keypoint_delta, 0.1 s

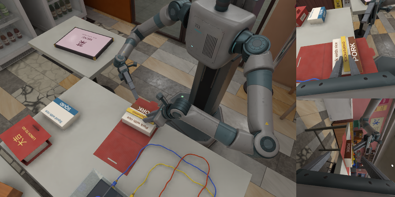R -77 895 745, 42 16 -89, -12 -97 -23, 128. L -4 862 548, -53 78 32, 52 0 86, 23. Base. Camera 922, 0 79 62, 100 0 0

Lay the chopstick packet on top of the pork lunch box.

R502526497494487484507480511 L500500500508500513492500487 B500500500
